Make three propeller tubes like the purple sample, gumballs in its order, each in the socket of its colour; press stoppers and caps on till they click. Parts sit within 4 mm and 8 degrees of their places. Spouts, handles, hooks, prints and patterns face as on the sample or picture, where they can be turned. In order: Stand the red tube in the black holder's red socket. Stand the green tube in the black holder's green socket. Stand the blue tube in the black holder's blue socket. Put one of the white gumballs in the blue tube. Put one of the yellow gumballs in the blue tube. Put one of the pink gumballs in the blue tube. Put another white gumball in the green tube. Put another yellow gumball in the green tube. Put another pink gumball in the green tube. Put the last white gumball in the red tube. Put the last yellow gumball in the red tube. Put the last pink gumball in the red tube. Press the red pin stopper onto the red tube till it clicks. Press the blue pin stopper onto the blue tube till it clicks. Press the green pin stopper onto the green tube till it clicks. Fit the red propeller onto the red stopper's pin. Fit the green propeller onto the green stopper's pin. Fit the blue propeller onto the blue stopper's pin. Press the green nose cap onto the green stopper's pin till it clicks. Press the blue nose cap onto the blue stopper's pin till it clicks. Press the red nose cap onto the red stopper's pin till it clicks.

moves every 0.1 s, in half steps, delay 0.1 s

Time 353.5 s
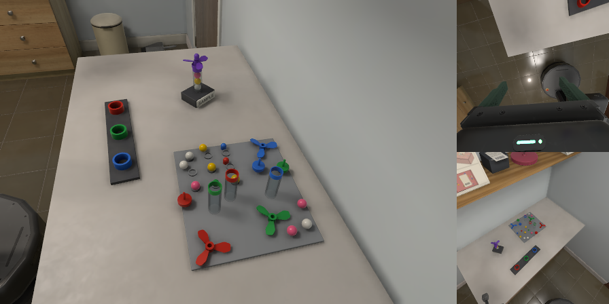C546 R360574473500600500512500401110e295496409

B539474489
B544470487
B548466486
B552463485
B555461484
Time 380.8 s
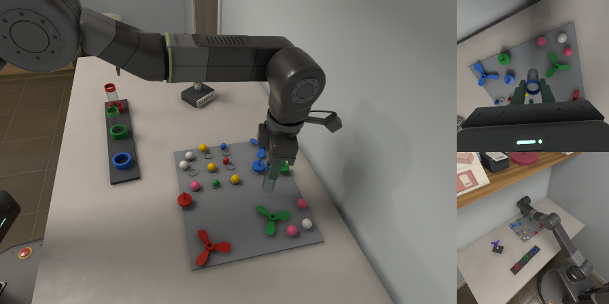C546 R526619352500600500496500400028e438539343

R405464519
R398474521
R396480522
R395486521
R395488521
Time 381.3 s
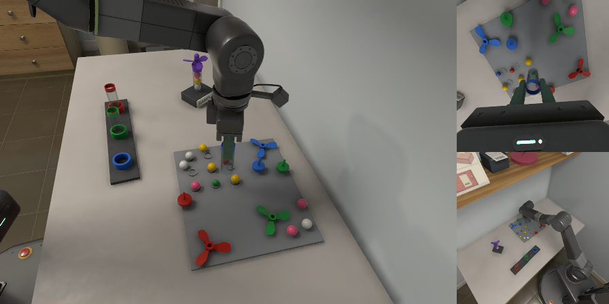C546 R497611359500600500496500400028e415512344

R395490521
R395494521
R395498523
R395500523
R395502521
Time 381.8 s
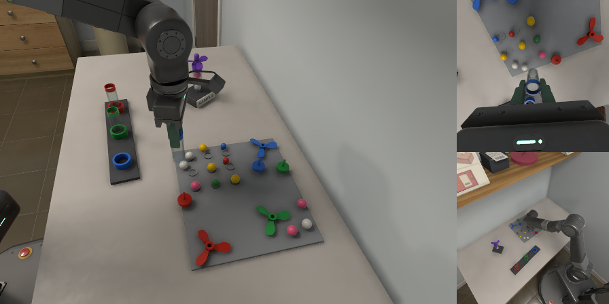C546 R472610364500600500496500400028e399502344

R395506521
R398510521
R402512519
R416516517
R435520513
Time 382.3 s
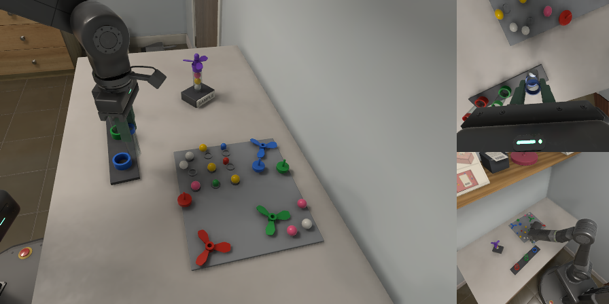C546 R445613370500600500496500400028e382494343

R457518508
R476514504
R490508501
hold
hold
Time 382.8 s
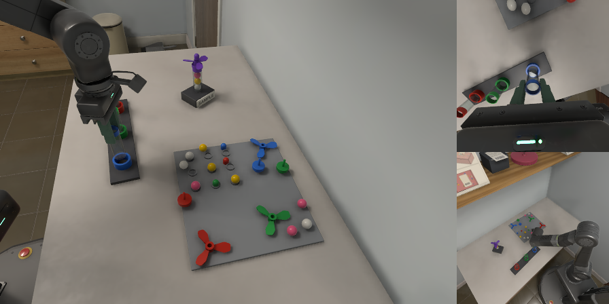C546 R437617372500600500496500400028e378493343

hold
hold
hold
R500500497
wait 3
R499506499
R499512499
R501516499
R501516499
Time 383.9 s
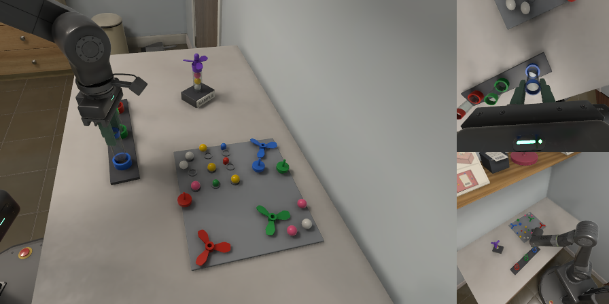C546 R437619372500600500496500400028e379493344

R499518499
R497522497
R499518499
R499510499
hold
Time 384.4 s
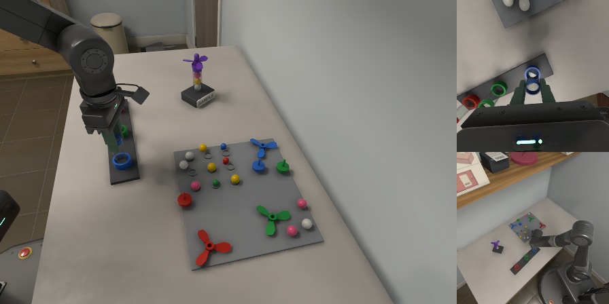C546 R437624372500600500496500400028e382495347

hold
hold
R499498499500500500515
hold
hold
hold
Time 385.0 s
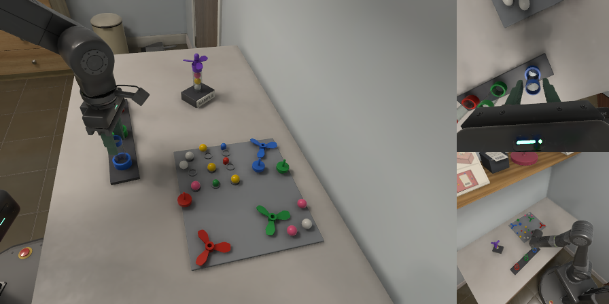C546 R437624372500600500496500400043e382495347

R501494499
R501484499
R513478499
R533476496
R557486495500492500490
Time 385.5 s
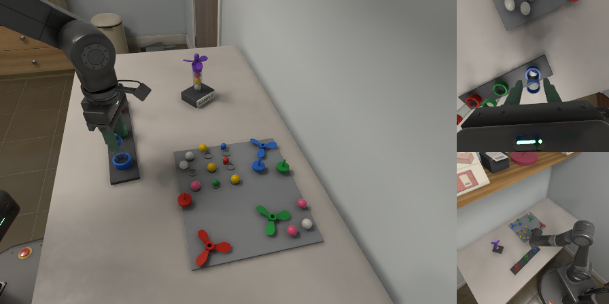C546 R439621372500600500496500400043e382495346

R575500497500480500500
R586516497500470500500
R591524496500468500500
R588530496500468497500
R581536497500466497500
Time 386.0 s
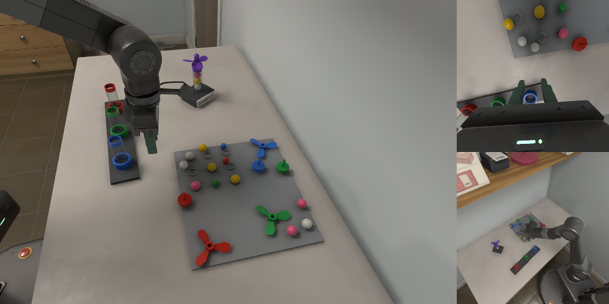C546 R463625371500600500521500402033e399503350

R567538497501466499500
R550536497501468499500
R533530496499468499500
R516522499499466499500
R506512500501474499500
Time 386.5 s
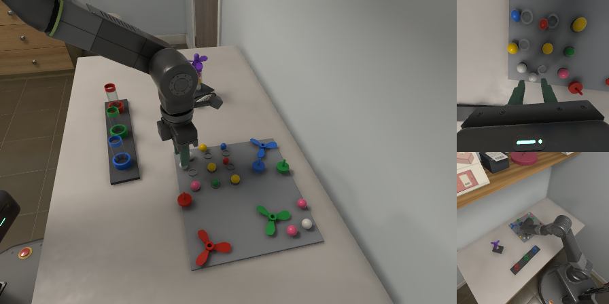C546 R476634371500600500551500414033e410512353

hold
R497498497500498500500
R499498499
R499498499
R499504499
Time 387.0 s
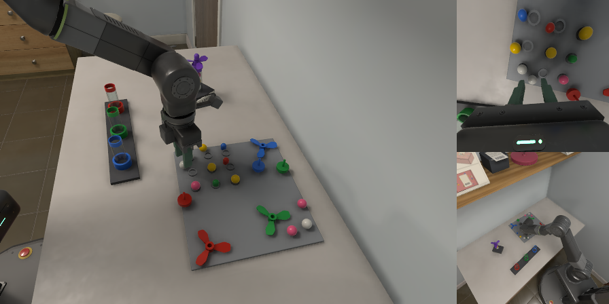C546 R476635371500600500555500417033e411513353

R497514497
R497522497
R497520497
R499516499
R499508499
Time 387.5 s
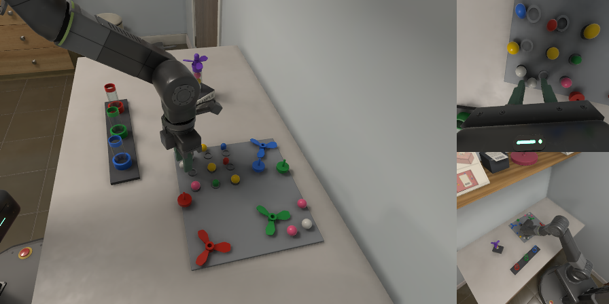C546 R476639371500600500555500417033e413515354

R499502499
hold
R497500500500500500485
hold
R499498499
hold
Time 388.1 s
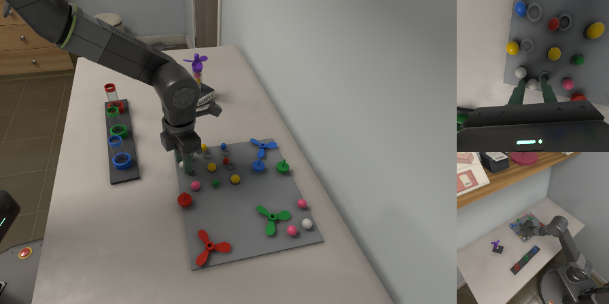C546 R476640371500600500555500417021e413515355

hold
hold
R499490499501500499497
R496478499
R482462498
R460444499
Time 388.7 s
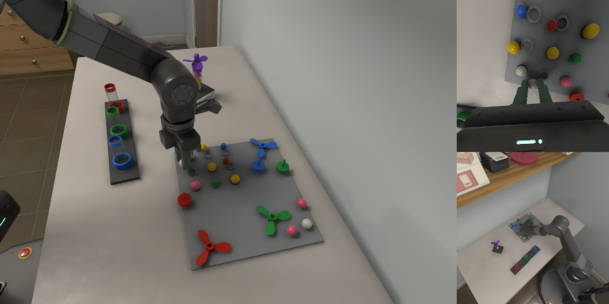C546 R475636371500600500555500417021e410512353

R441432502
R426432501
R415440501
R409444501
R409452501
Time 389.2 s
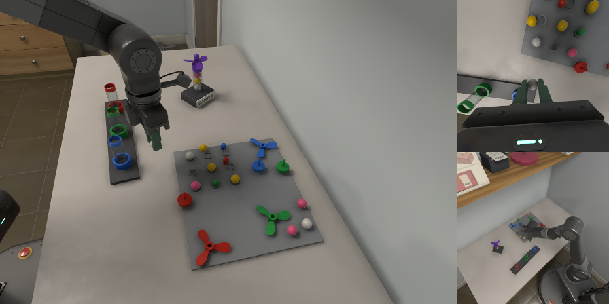C546 R457621371501600500555500417021e395501349

R412462501
R425482500
R443504499
R466518499
R484522501
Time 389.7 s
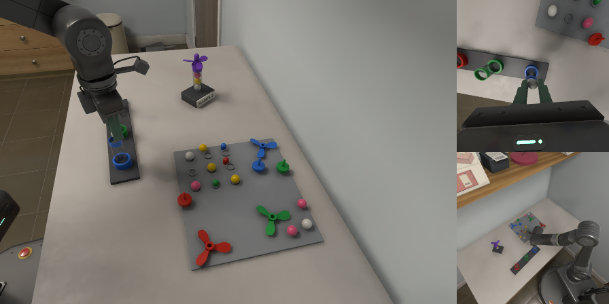C546 R437616372501600500555500417021e378493343

R496516499
hold
hold
hold
R499500499500500500512
hold
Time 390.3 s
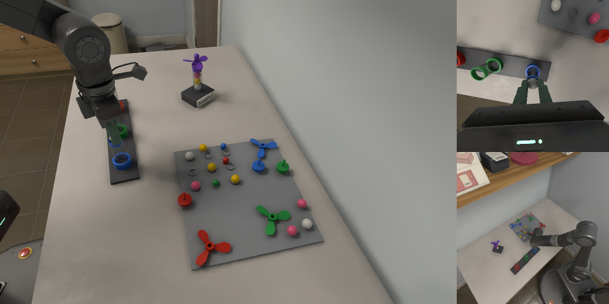C546 R437618372500600500555500417021e379493344

hold
hold
R500492500
R503482500
R517476503
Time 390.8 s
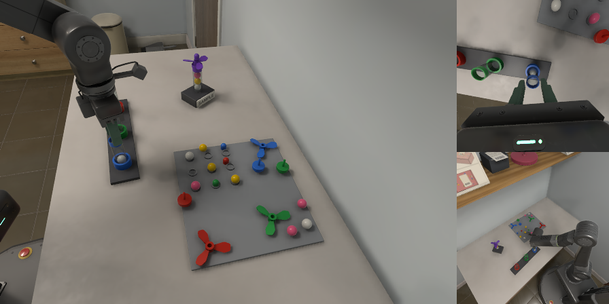C546 R437617372500600500555500417033e378493344

R538480511
R561492517
R580506523
R590518524
R591526526
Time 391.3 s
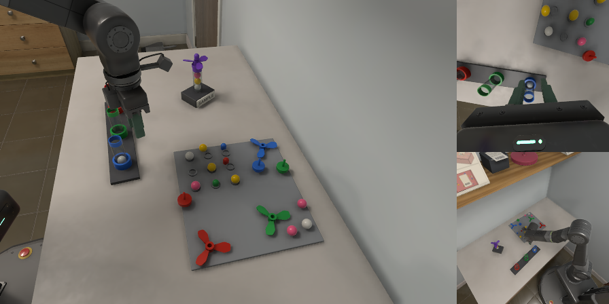C546 R455616377500600500555500417033e389498349

R590530524
R587534524
R584538524
R580540523
R569540520
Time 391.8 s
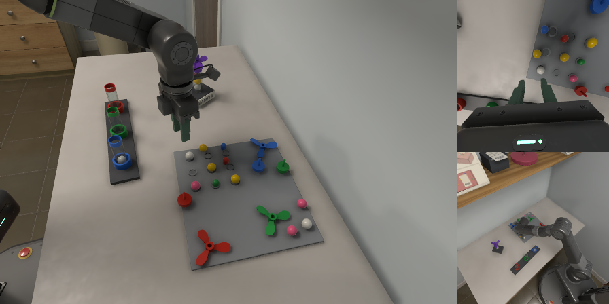C546 R479626384500600500555500417033e409513358

R552538514
R535532508
R518524505
R507512502
hold
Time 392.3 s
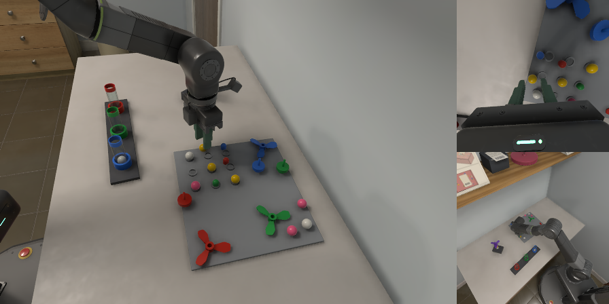C546 R488634387500600500555500417033e417522361

R499500499
hold
hold
R497508497
R497518497
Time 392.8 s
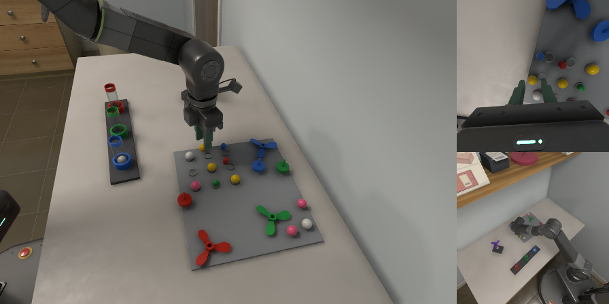C546 R488635387500600500555500417033e417522361

R499522499
R499518499
R499512499
R499506499
hold
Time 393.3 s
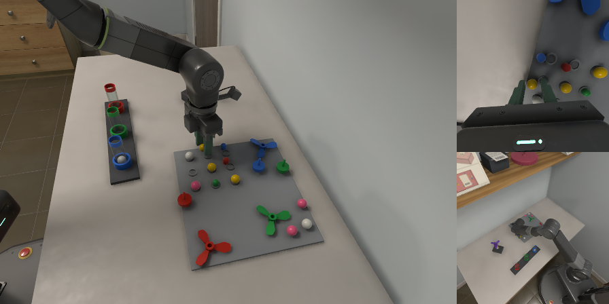C546 R488640387500600500555500417033e419524362

hold
R497498500500500500486
hold
hold
hold
hold
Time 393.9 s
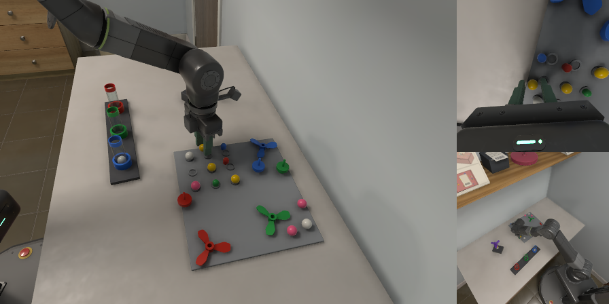C546 R488640387500600500555500417029e418525363

hold
R497490497500500500496
R496478496
R482462493
R458446488
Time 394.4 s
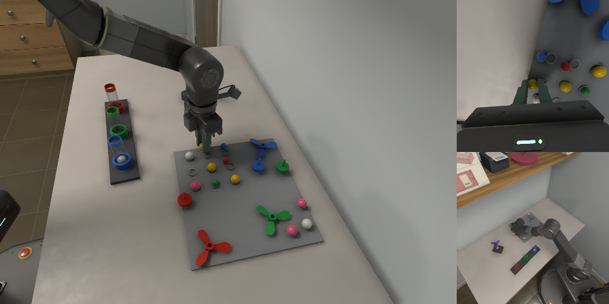C546 R487637386500600500555500417020e416522361

R435438482
R421440476
R413446473
R409450471
R407454470
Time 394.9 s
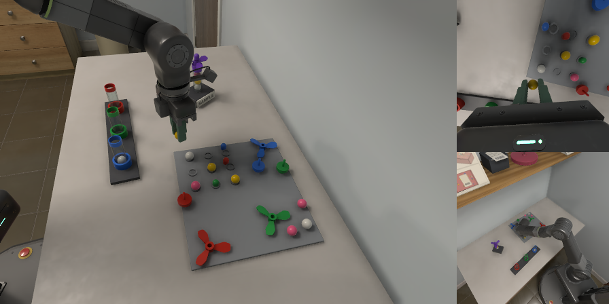C546 R470624382501600500555500417020e402508355

R406460471
R406468471
R409476471
R421490476
R441510482
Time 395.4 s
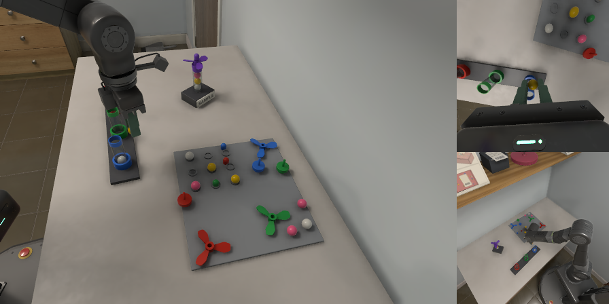C546 R445614374501600500555500417020e382494345

R463522488
R485524495
R497516497
hold
R499500499
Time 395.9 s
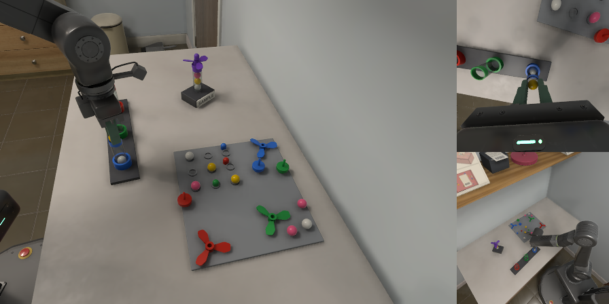C546 R437619371500600500555500417020e379493344

hold
hold
R500498497500500500512
hold
hold
R500500500
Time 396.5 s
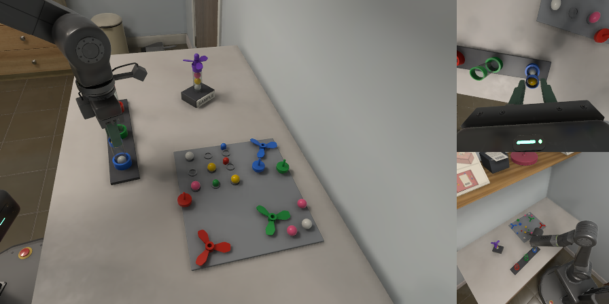C546 R437619371500600500555500417032e379493344

R501492499
R503480497
R521476491
R550482480
R576498472
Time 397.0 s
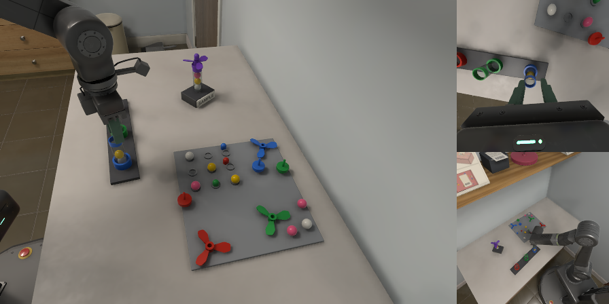C546 R442615370500600500555500417032e380493343

R593514466
R598526464
R600534462
R595540464
R594546465
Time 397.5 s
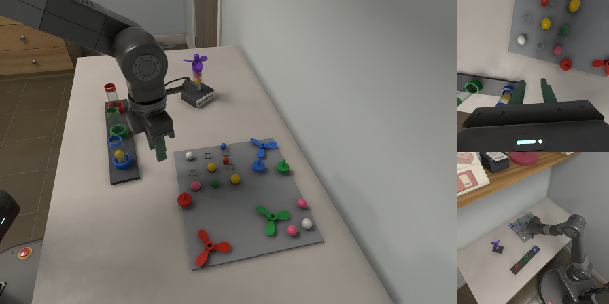C546 R469622360499600500555500417032e401503345

R581548469
R564546474
R544538482
R524528491
R509518495
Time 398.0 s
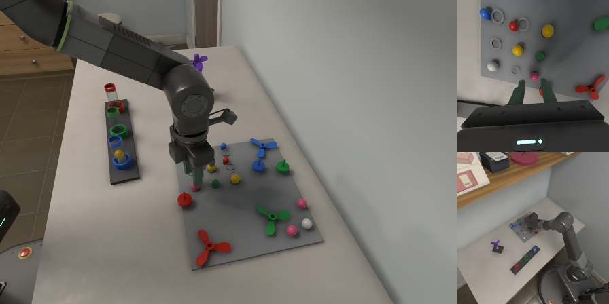C546 R485634355499600500555500417032e416514345

hold
R499500499
hold
hold
R497508500
R497520500
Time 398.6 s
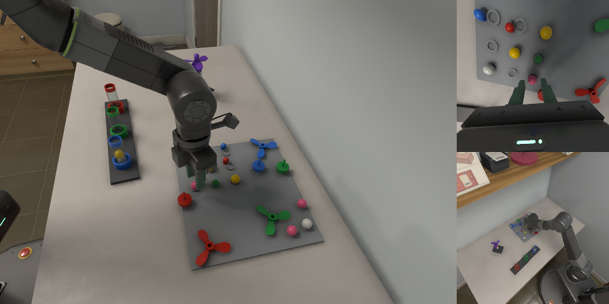C546 R485635355500600500555500417032e417514345

R499524499
R499518499
R499510499
R499506499
hold
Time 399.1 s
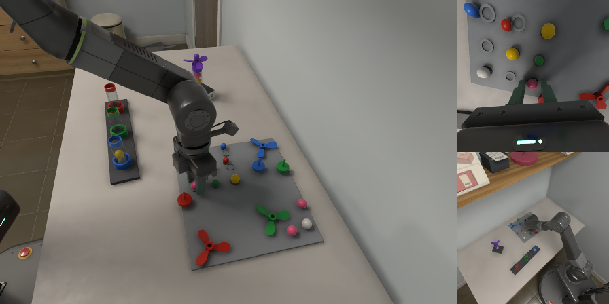C546 R485640355500600500555500417032e419517346

hold
R499498499500500500486
hold
hold
hold
R497496500501500499496
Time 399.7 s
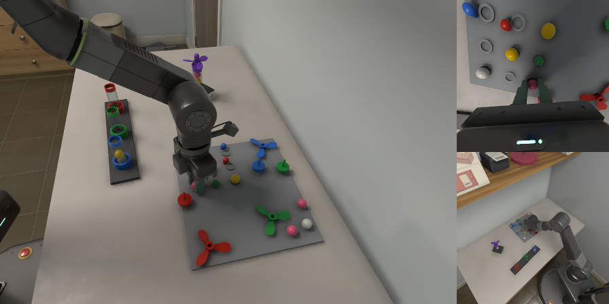C546 R485640355500600500555500417021e419517346

R497486500
R493472501500500500500
R472454508
R449442516
R430438523
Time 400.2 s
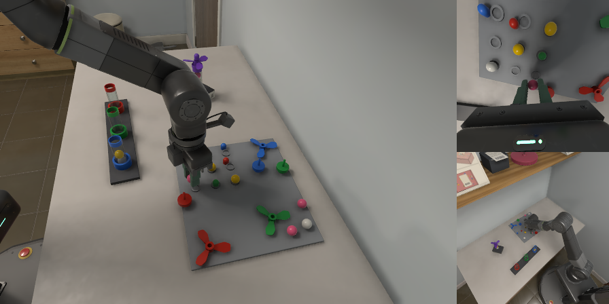C546 R479631357500600500555500417020e412510345

R422442528
R416448528
R412452529
R410456531
R407462531
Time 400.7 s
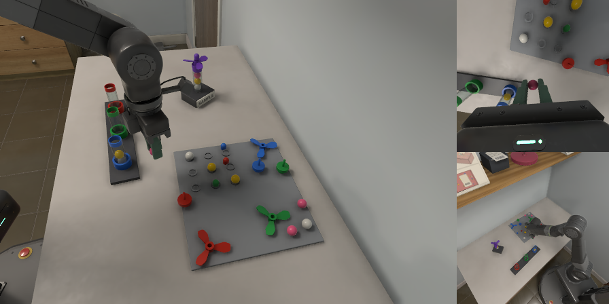C546 R457618365501600500555500417020e391498344

R410472528
R417484527
R436502523
R456518515
R479524507
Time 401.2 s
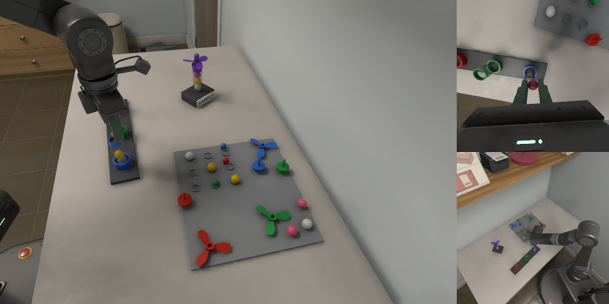C546 R438616371500600500555500417020e378493343

R493520501
R499512499
hold
hold
R500498497500500500512
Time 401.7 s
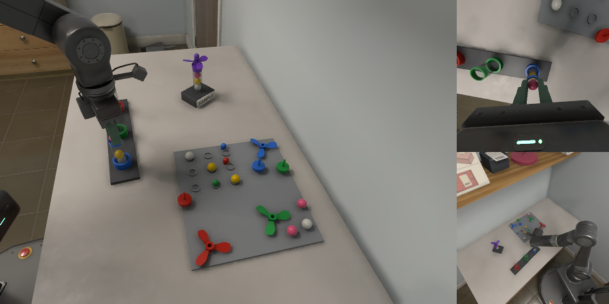C546 R437619372500600500555500417020e379493344

hold
hold
hold
hold
hold
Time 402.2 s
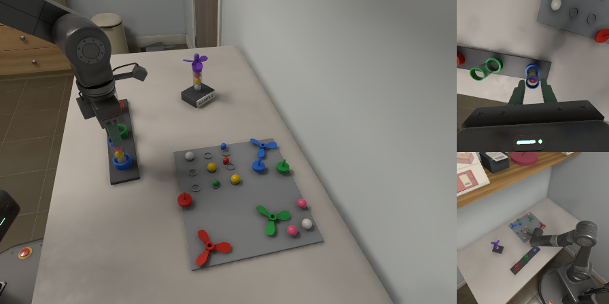C546 R437619371500600500555500417032e379493344

R499498499
R500488500
R507478502
R528478503
R554488507
